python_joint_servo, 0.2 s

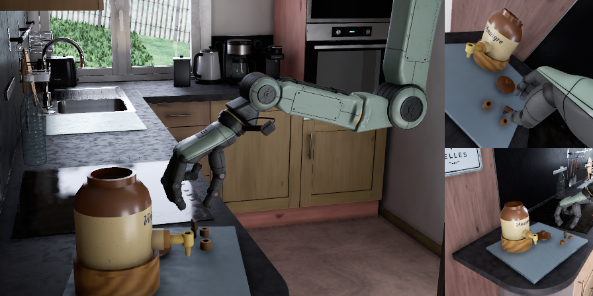R joints -22 -1 106 -2 -62 3, 553 205 97, 9 3 -100, 94 33 10, 38, tips 19 28 148, 31 85 150, 8 85 149, -13 48 80. Torso joints 735. Camera 440 1354 514, 5 -97 -26, -100 -5 0
arm.servo_j([-0.385, -0.019, 1.846, -0.037, -1.085, 0.049])
arm.gripper.move(0.038)
arm.move_thumb(0.019, 0.028, 0.148)
arm.move_index(0.031, 0.085, 0.150)
arm.move_middle(0.008, 0.085, 0.149)
arm.move_ring(-0.013, 0.048, 0.080)
torso.move(0.735)

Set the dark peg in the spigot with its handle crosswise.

arm.servo_j([-0.380, -0.018, 1.813, -0.025, -1.061, 0.035])
arm.gripper.move(0.032)
arm.move_thumb(0.019, 0.031, 0.148)
arm.move_index(0.031, 0.081, 0.150)
arm.move_middle(0.008, 0.081, 0.149)
arm.move_ring(-0.013, 0.048, 0.079)
